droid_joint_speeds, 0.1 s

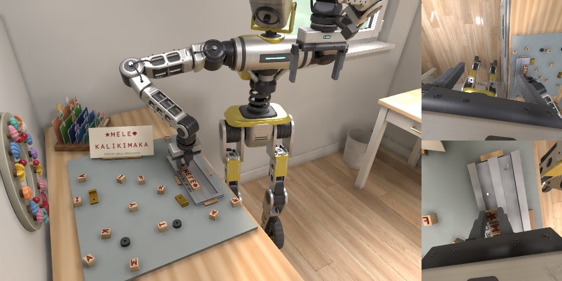R joints 45 83 -79 124 -106 81 -154, 224 -364 56, -30 -9 -95, -29 96 0, 25. L joints 136 0 -113 59 -40 98 -127, 442 -14 475, 0 0 -100, 0 -100 0, 110. Torso joints 485. Base. Camera 1157 -405 766, -83 13 -54, 15 99 0

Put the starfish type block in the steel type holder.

[-0.03, -0.09, -0.02, -0.10, -0.04, -0.03, -0.01, 1.00, 0.00, 0.00, 0.00, 0.00, 0.00, 0.00, 0.00, 0.00, 0.000, 0.000, 0.000, 0.00]
